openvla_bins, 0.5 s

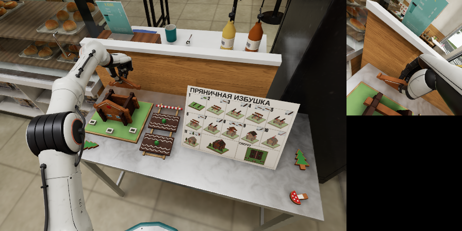R -278 -200 1042, 8 58 81, 25 -80 55, 11, tips 21 51 176, 34 83 178, 9 83 177, -14 58 84, -30 58 76. Base. Camera 837, -9 -60 -80

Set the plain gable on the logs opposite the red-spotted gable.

118 151 66 129 129 127 0 128 126 128 128 129 128 128 129 129 128 130 126 128 129 126 128 128 128
